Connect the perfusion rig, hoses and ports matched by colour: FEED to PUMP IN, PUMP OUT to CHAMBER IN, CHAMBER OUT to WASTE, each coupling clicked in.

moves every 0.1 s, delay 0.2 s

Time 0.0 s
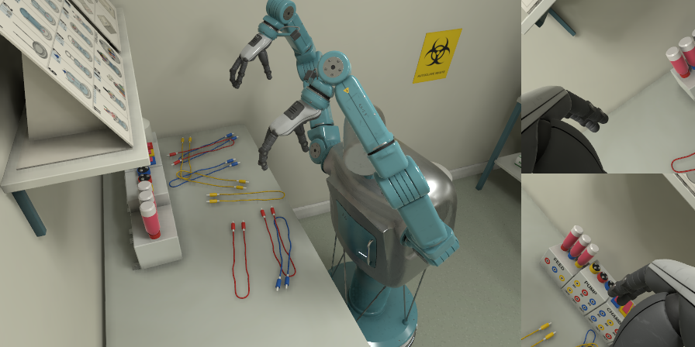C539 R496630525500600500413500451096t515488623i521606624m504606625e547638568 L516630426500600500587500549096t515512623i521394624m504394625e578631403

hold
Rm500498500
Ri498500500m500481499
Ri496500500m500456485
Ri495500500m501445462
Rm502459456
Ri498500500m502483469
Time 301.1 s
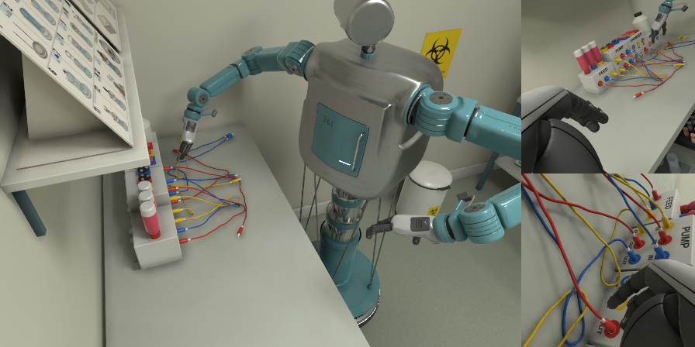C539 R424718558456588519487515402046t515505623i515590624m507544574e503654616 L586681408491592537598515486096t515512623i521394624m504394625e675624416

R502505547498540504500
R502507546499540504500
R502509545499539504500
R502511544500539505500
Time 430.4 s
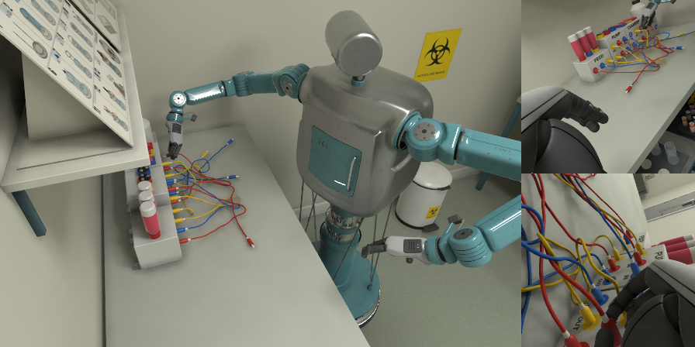C539 R413720542460589478532491406001t517535605i519557608m506545563e486671602 L586698407491592537598515487096t515512623i521394624m504394625e672633414

R496499495500498500500
R496499495
R497499498
hold
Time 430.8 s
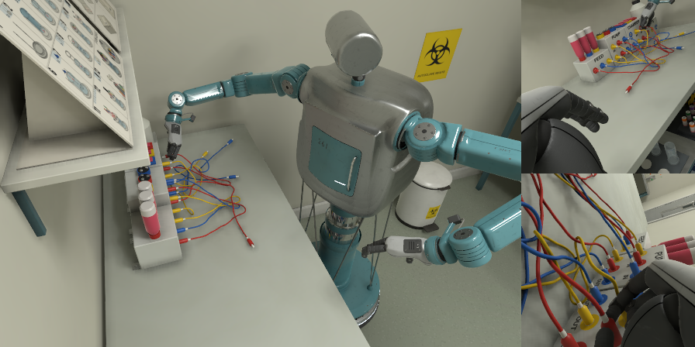C539 R412719541461589477534491406001t517535605i519557608m506545563e484671600 L586698407491592537598515487096t515512623i521394624m504394625e672633414

R500500500
hold
hold
hold
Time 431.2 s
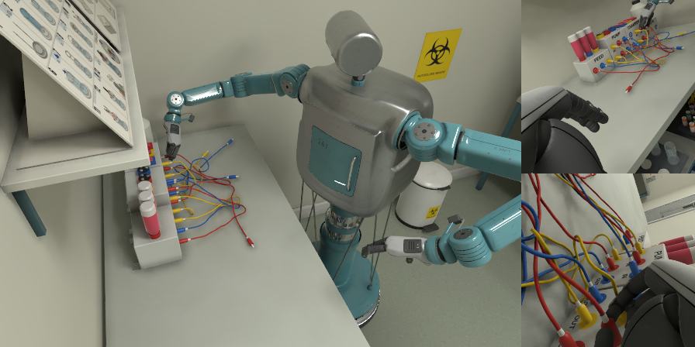C539 R412719541461589477534491406001t517535605i519557608m506545563e484671600 L586698407491592537598515487096t515512623i521394624m504394625e672633414

hold
R499499500500499499500
R497499499
R495500499
R495500499
R495500498
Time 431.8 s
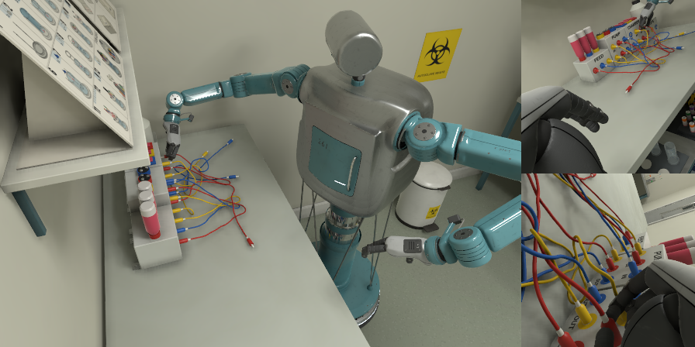C539 R411719540462589477535491407001t518535606i519557608m506545563e483671599 L586698407491592537598515487096t515512623i521394624m504394625e672633414

hold
R496499499
hold
hold
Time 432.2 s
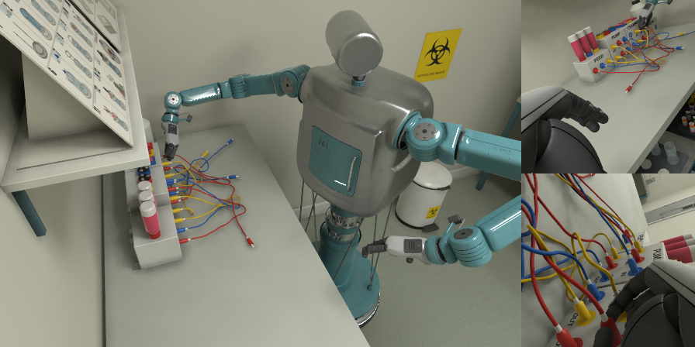C539 R410719540462590477535491407001t518535605i519557608m506545563e482672598 L586698407491592537598515487096t515512623i521394624m504394625e672633414

R495500499500500501500t503521488i505479484
R492500499t503526482i506474478
R491499499t504527481i507474477
R490498499500500501500t504527481i507473477
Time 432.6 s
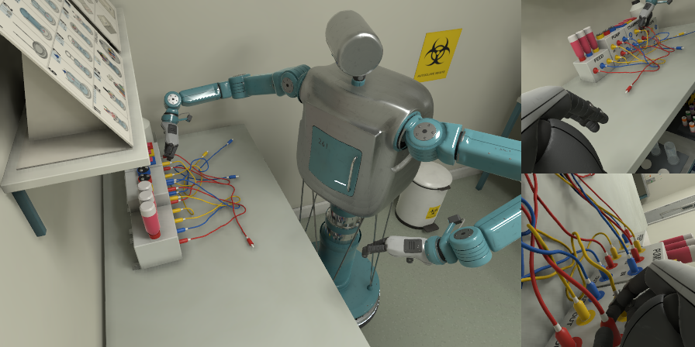C539 R410719540462589477535491407001t518535605i519557608m506545563e482672598 L586698407491592537598515487096t515512623i521394624m504394625e672633414

R487498498
R485497498t503526483
R485496497t501525484i507473478
R485496497
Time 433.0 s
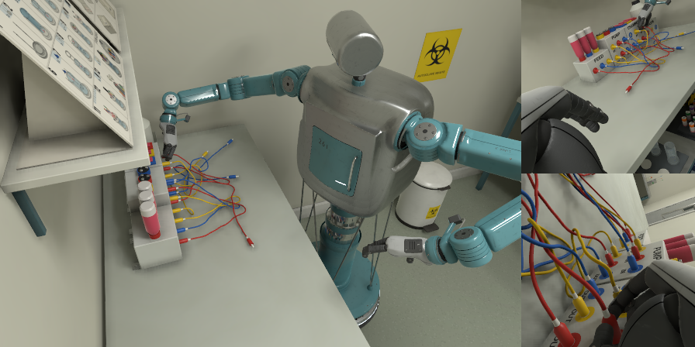C539 R408720539462590477536491407000t522538602i519557608m506545563e480673595 L587698407491592537598515487096t515512623i521394624m504394625e672633414

hold
Rt500522485i506476480
R496489500t501523482i506477480
R501490501t501524481i506476479
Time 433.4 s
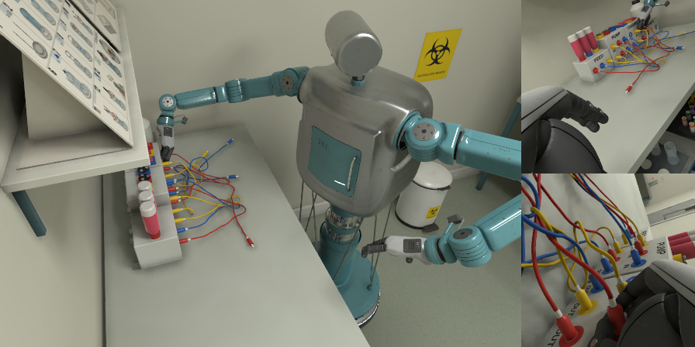C539 R406722539462589476537491407000t522542603i520551606m506545562e479674593 L586698407491592537598515487096t515512623i521394624m504394625e672633414

R504491501t501525480i506475478
R505492501e502492507
Rt499516489i504484488
Rt497507496i502493495m500499503
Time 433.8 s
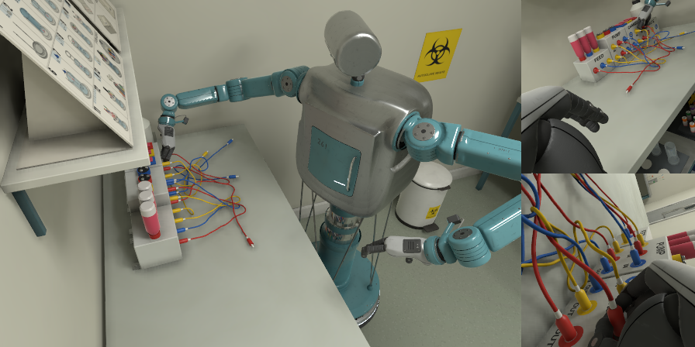C539 R406721539461589477536491407000t522543605i519550608m506545563e480673595 L586698407491592537598515487096t515512623i521394624m504394625e672633414

R502493500t497506496i501494495m500499504
Rt498511493i502491492m500499505
Rt503528475i508473471m500500501
R501496500t502526478i504475474m500500501
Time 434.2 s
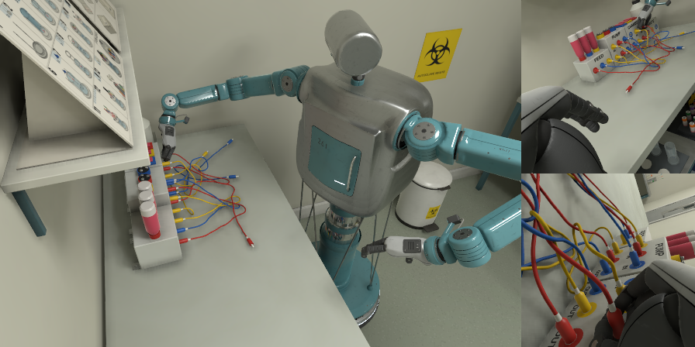C539 R407721539461589477535491407000t521541607i520551609m506544566e480672596 L586698407491592537598515487096t515512623i521394624m504394625e672633414

R500499500t499512491i502488487m500500503
R500500500t497494498i499507497m500499505
Rt497487501i498514499m500501504
R503499501501500499500t497487502m500502505
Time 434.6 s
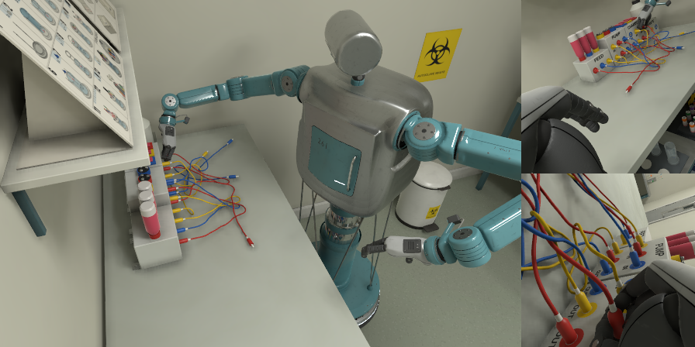C539 R407721539461589477535491407000t521542606i520550608m506544568e480672595 L586698407491592537598515487096t515512623i521394624m504394625e672633414

R507498503502501497500t498490502i498509500m500500504
R511498504502502495500t500497500i499505501m500500502
R511497503502502494500t500500499i499504500m500499501
R509497502501501495500i500500501
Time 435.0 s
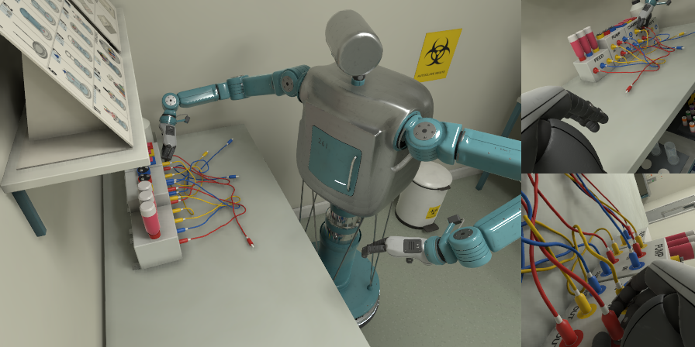C539 R408720540462590478535491407010t517529607i518564607m506545573e481672596 L586698407491592537598515487096t515512623i521394624m504394625e672633414

Ri500498500
hold
R500500501
hold
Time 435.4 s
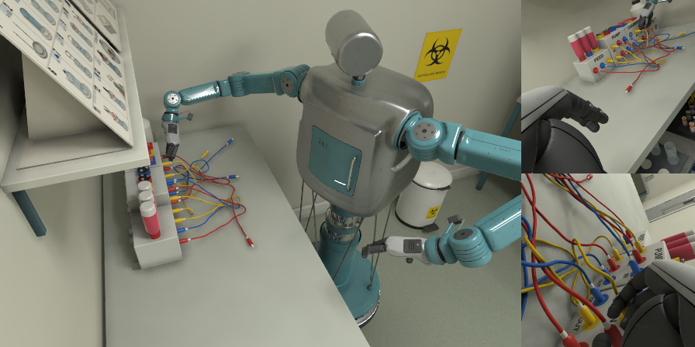C539 R412719541467592480532491406010t517529606i517565608m506544574e481669599 L586698407491592537598515487096t515512623i521394624m504394625e672633414

Rt500502500i500497500
Rt500504500i501495500
Ri501495500
Rt500503500i501495500
Rt500502500i500495500
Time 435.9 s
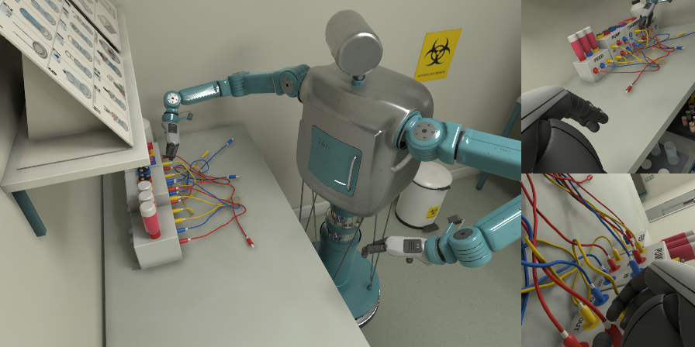C539 R412719541467592480532491406007t518531606i518563608m506544574e481669599 L586698407491592537598515487096t515512623i521394624m504394625e672633414

Rt500502500i500495500
Rt500502500i500500499
Rt500503500i500501499
Rt500503500
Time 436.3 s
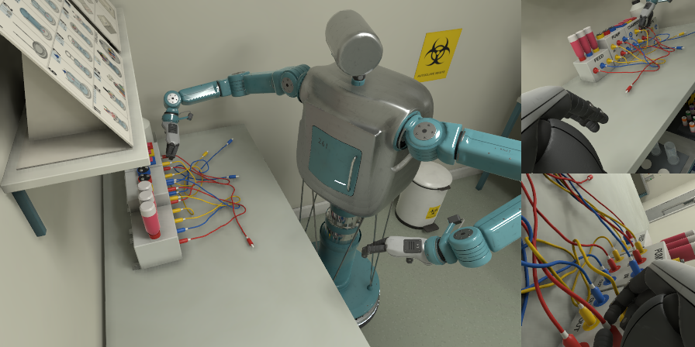C539 R412719541468592480532491406001t518535606i518557609m506544574e481669599 L586698407491592537598515487096t515512623i521394624m504394625e672633414

R498500499t500499500
R496499498t500501498i500496498m500500499
R496499499t500504497i501493497m500500497
Rt500507496i501492496
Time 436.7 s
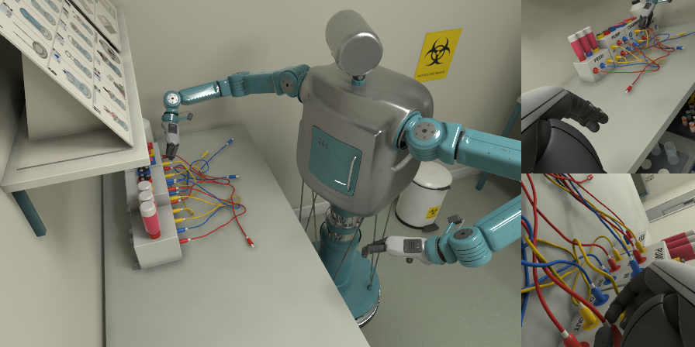C539 R411719541468592480533491406000t518536606i518558608m506544574e481670598 L586698407491592537598515487096t515512623i521394624m504394625e672633414

Rt500508496i502491496m500500497
Rt500509495i502490495m500500497
Rt500510494i502489494m500500497
R497500499t501515491i503486490m500500497
R494499498t501516491i503485490m500500497
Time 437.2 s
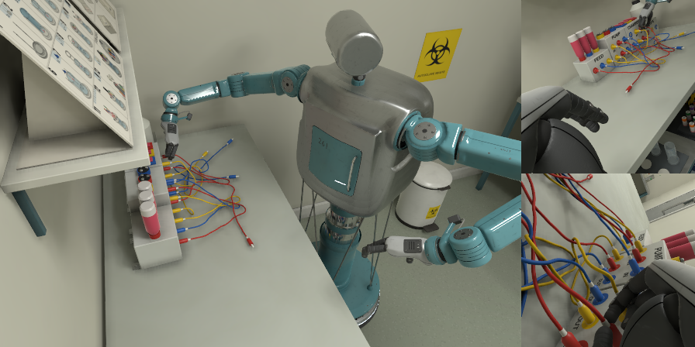C539 R411719541468592480533491406000t519536606i519557608m507544569e481670598 L586698407491592537598515487096t515512623i521394624m504394625e672633414

R491498497t501516491i504484490m500500497
R489498497500501501500m500500497
R488498497
R487497498m500501498
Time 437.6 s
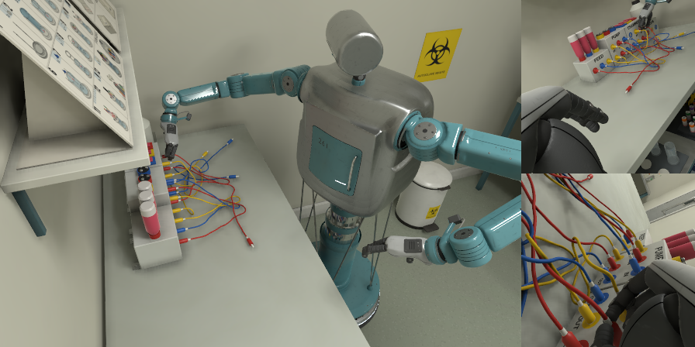C539 R411720541468593480533491406000t520538604i519556607m507544565e480671596 L587698407491592537598515487096t515512623i521394624m504394625e672633414

R489497498
hold
R492497500
R496497501
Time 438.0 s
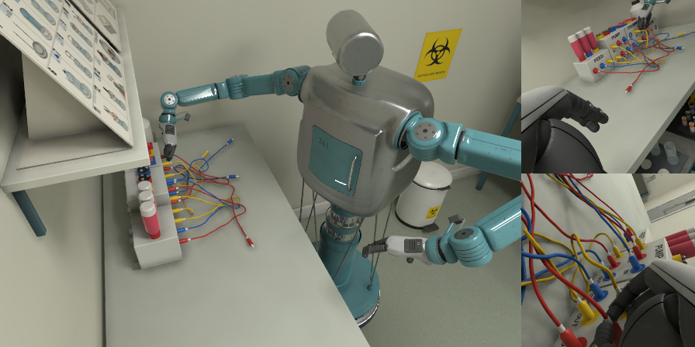C539 R410720540468593480533491406000t520538604i519556607m507545563e479671595 L587698407491592537598515487096t515512623i521394624m504394625e672633414

R500497502
R503497502
R504498502
Rt501514493i503485491
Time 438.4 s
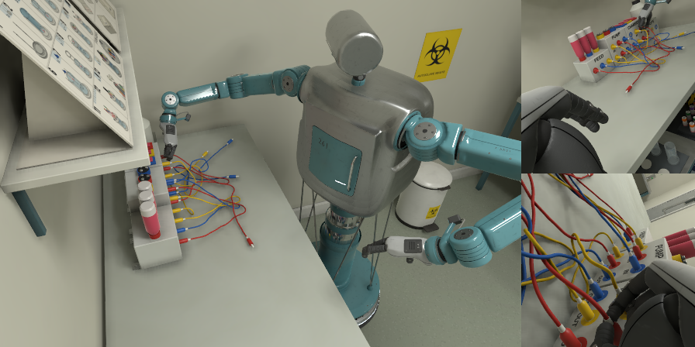C539 R410720541467592480533492406000t519540604i519555607m507545563e480670597 L586698407491592537598515487096t515512623i521394624m504394625e672633414

Rt501511495i502489494m500500499
Ri503489493
Rt501507497i501492495
Rt501505498i501494496
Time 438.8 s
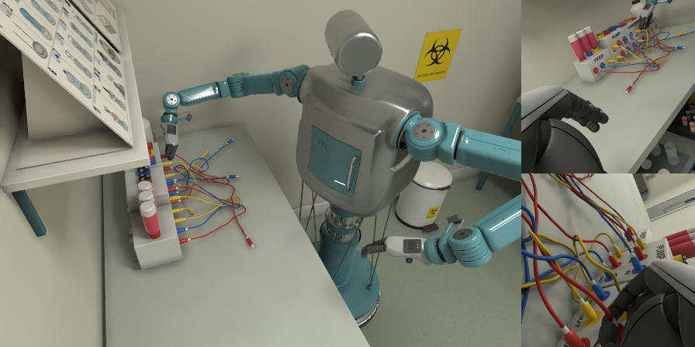C539 R411720541467592480532491406000t517542604i520552607m507545563e481670598 L586698407491592537598515487096t515512623i521394624m504394625e672633414

R500496499t501501500i500498498m500500502
R499497499t500494502i498506500m500499506
Rt500488503i498512500m500497509
R501497500t500488503i499512500m500499509
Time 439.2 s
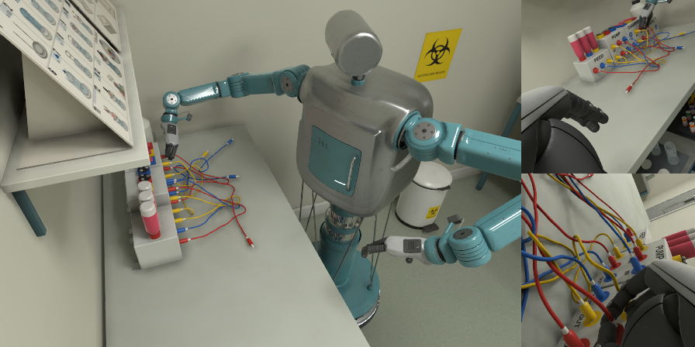C539 R411720541467592480532491406000t518540605i519553608m507545563e481670597 L586698407491592537598515487096t515512623i521394624m504394625e672633414

R505497502t500491501i499509499
R508495504501500499500t500497499i500503500m500501503e504489510
R514489505502501495500t500500499
R519485504504502489500i500499500
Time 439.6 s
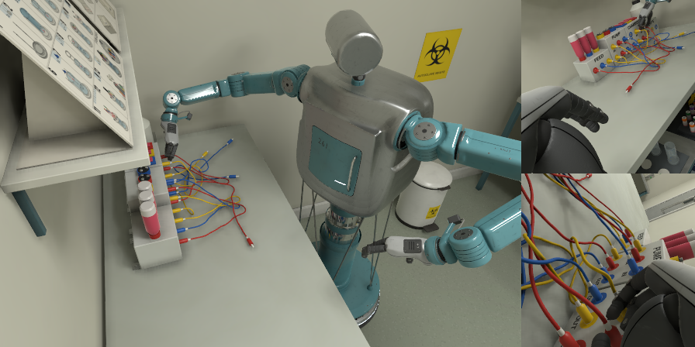C539 R411719541467592480532491406010t518529608i518565608m507543573e481669598 L586698407491592537598515487096t515512623i521394624m504394625e672633414

R526488501508502480500
R531494499510504473500
R535502497512506468500
R538509494512506465500
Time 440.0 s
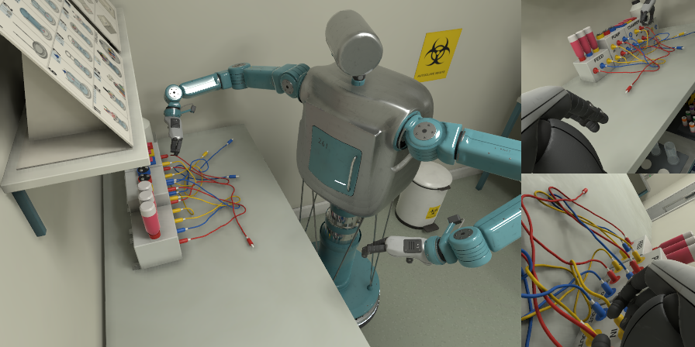C539 R421714543486598489528493404011t518529607i518565607m507543574e480660601 L586698407491592537598515487096t515512623i521394624m504394625e672633414

R538511492510506465500
R536511492509506467500
R528509494506505475500
R518506496504504484500
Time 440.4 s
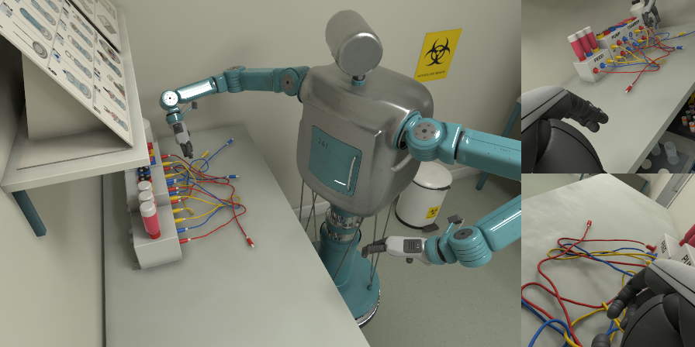C539 R437716541528596503518497402011t518529607i518565607m507543574e477664596 L586698407491592537598515487096t515512623i521394624m504394625e672633414

R509503498502502492500
hold
hold
hold
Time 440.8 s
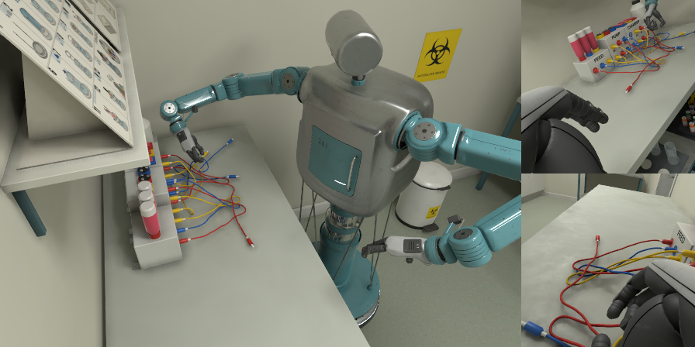C539 R446719540552585507512500401011t518529607i518565607m507543574e476669593 L586698407491592537598515487096t515512623i521394624m504394625e672633414

R500497500 L500498500
R500491500e503499498 L500491500e501491501
R500482500e505496496 L501482500e502482501
R500475500e505492495 L501475501499500501500e502478501
R500475500e504490495 L500475501e502479501
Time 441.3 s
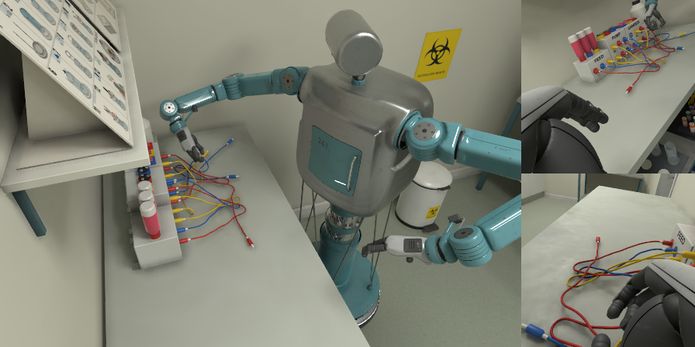C539 R446716539552585506512500401011t518529607i518565607m507543574e477668592 L586696407491592537598515487096t515512623i521394624m504394625e672629414

R500478500e503489495 L499478500500500500500e501481500
R500481500e503489494 L500480499e500482499
R500482500e503489493 L500481499e500481498
R500485500e503490491 L500486500e499482497
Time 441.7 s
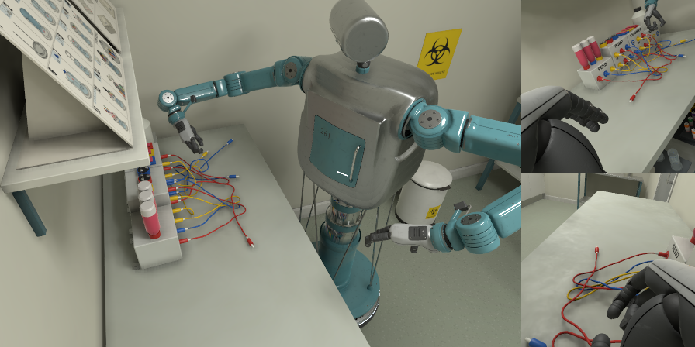C539 R446706540552585506512500401011t518529607i518565607m507543574e479664590 L586686407491593537598515486096t515512623i521394624m504394625e673621414

Re502496492 L499494500e498488497
hold
hold
hold
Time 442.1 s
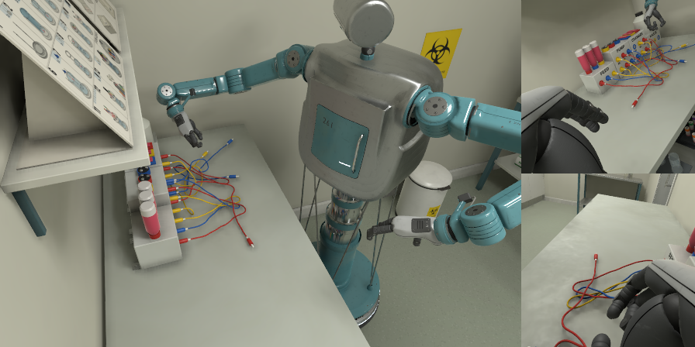C539 R446701540553585506512500401011t518529607i518565607m507543574e480662587 L586681407491593537598515487096t515512623i521394624m504394625e673616413

R500499500
hold
R503504500
R508511499
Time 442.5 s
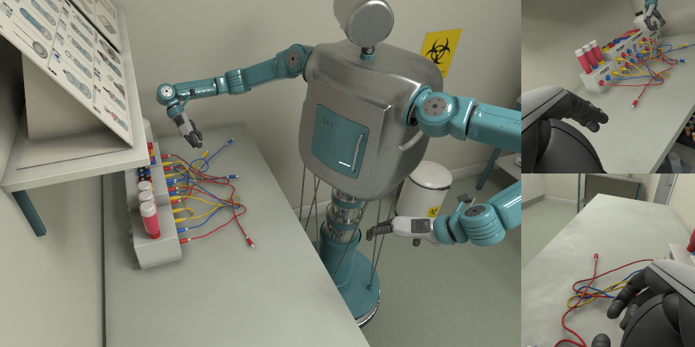C539 R446701539553585507512500401011t518529607i518565607m507543574e480662587 L586681407491593537598515487096t515512623i521394624m504394625e673616413

R517523499500501500500
R526537498500502500500
R532548498500502500500
R532552499500502500500
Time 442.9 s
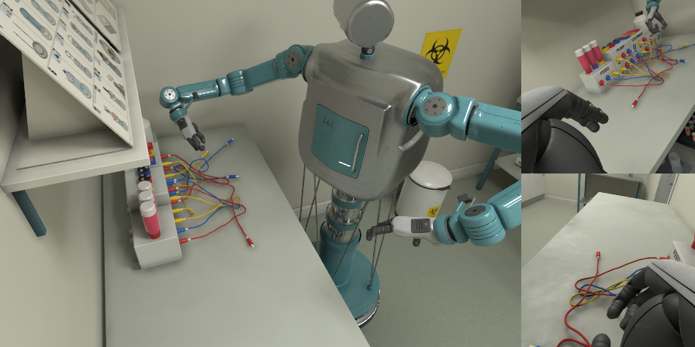C539 R451708539553585506511500401011t518529607i518565607m507543574e485666591 L586681407491593537598515487096t515512623i521394624m504394625e673616413

R529550499499502500500
R523545499499502500500
R516535500
R509522500
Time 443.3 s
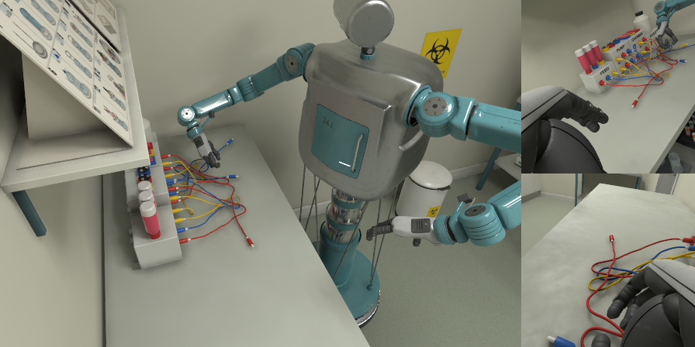C539 R464729538553585504508500400011t518529607i518565607m507543574e494674593 L586681407491593537598515487096t515512623i521394624m504394625e673616413

R504512500
hold
hold
hold
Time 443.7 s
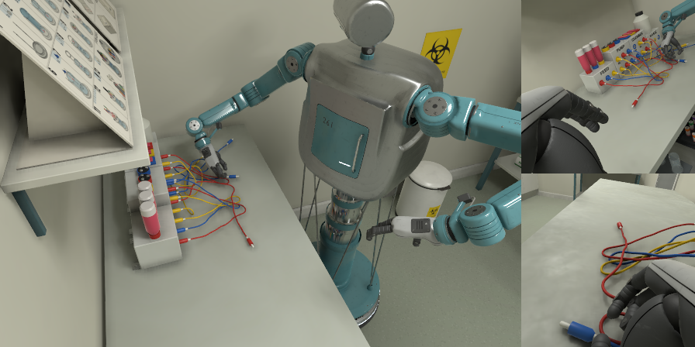C539 R468738538553585504508500400011t518529607i518565607m507543574e496676592 L586681407491593537598515487096t515512623i521394624m504394625e673616413

hold
hold
R499499500
hold
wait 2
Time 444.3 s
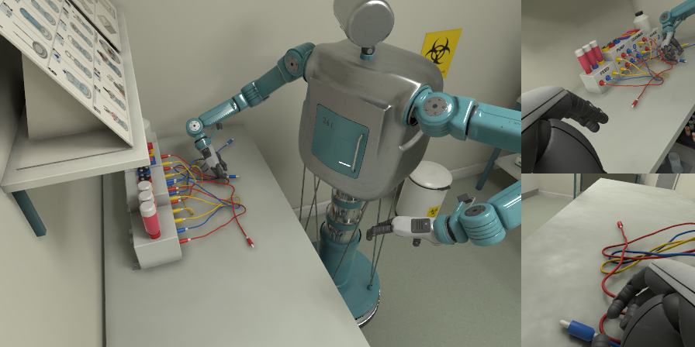C539 R467738538553585504508500400011t518529607i518565607m507543574e496676592 L586681407491593537598515487096t515512623i521394624m504394625e673616413

R504506501
R509511501500501500500
R511514501
R510512501
R508509500
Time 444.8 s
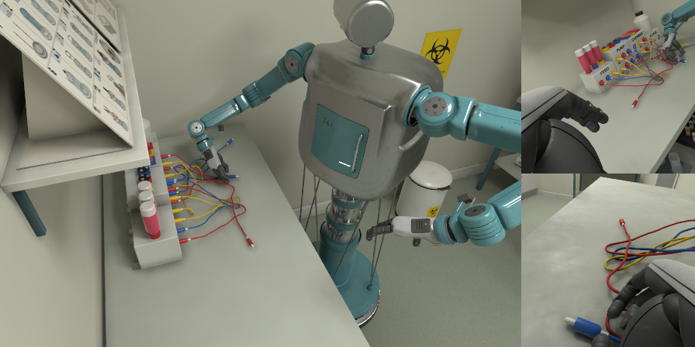C539 R470741539553585503507500400011t518529607i518565607m507543574e498678592 L586681407491593537598515487096t515512623i521394624m504394625e673616413

R505506500
hold
hold
hold
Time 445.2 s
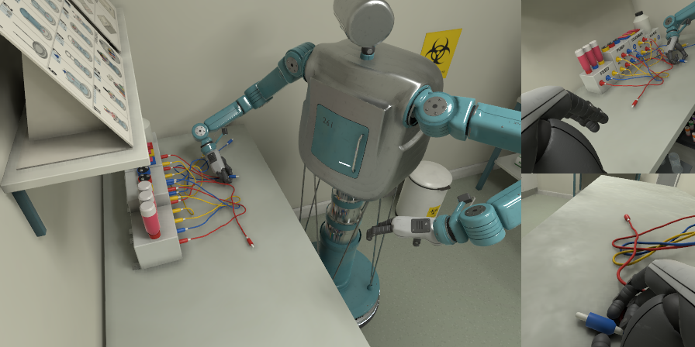C539 R472744539553585503507500400011t518529607i518565607m507543574e500679592 L586681407491593537598515487096t515512623i521394624m504394625e673616413

R500500500500499500500t500502500i500498500
R501500500500498500500t500504500i500495501
Rt500504500
Rt500503500i501495500
Rt500502500i501494500
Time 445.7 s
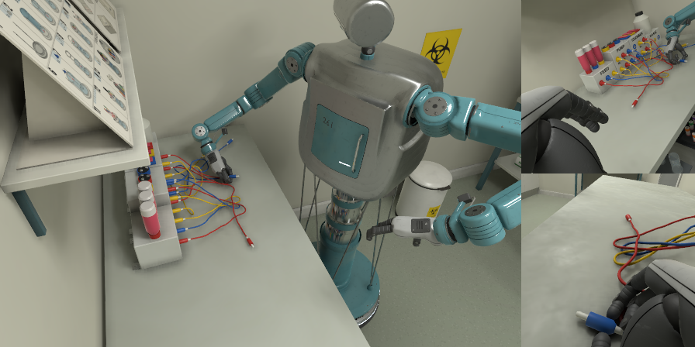C539 R472744539553585504508500400007t518531607i518562608m507543574e499678592 L586681407491593537598515487096t515512623i521394624m504394625e673616413

Rt500502500
Rt500500499i500497499
R500499500t500506497i501494496m500500498
R500495500t501510494i502490493m500500497
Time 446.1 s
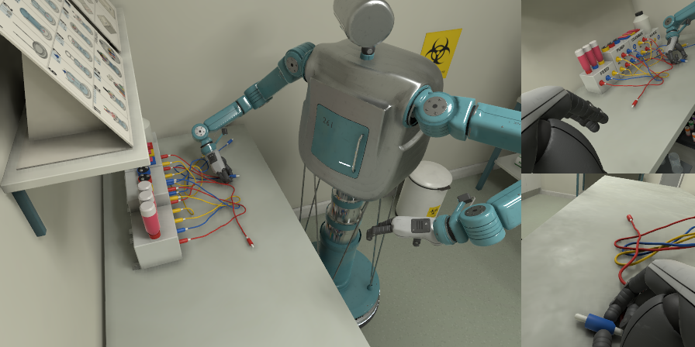C539 R472744539553585504509500400003t518533607i518558609m507543574e499678592 L586681407491593537598515487096t515512623i521394624m504394625e673616413

R500488500i502491495m500500497
R500483500t500505498i501495498m500500497
R500482500t500503498i500496498m500500497
R500488500t500503499m500500497
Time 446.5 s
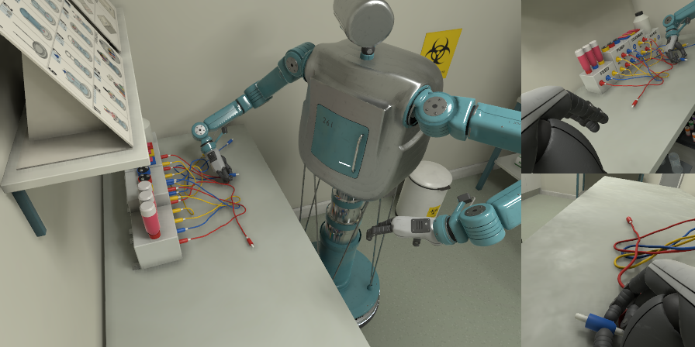C539 R472741539553585504509500400001t518534606i519557607m507543571e499677594 L586681407491593537598515487096t515512623i521394624m504394625e673616413

R500495500m500500497
Rm500500497
hold
Ri501495498m500500497
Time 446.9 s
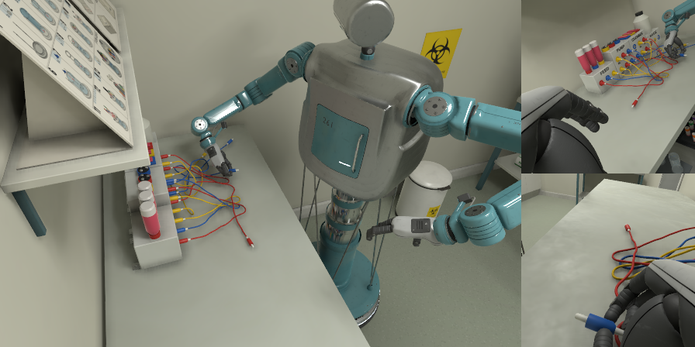C539 R472736539553585504509500400002t518534606i518558608m507544567e499676596 L586681407491593537598515487096t515512623i521394624m504394625e673616413

hold
hold
Rm500501499
hold
hold
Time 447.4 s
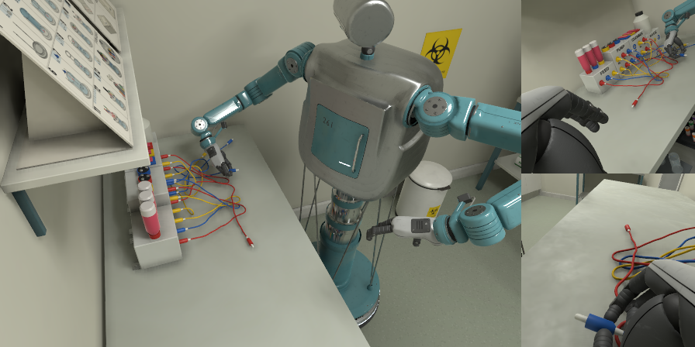C539 R472736539553585504509500400002t518534606i519557608m507544563e499676596 L586681407491593537598515487096t515512623i521394624m504394625e673616413

R497498499500505500500t500506497i501493496
R494496498500513500500t501507496i502492495
R489492497499523500500t501509495i502490495
R484489495499532501500t501509496
R481487494499538501500
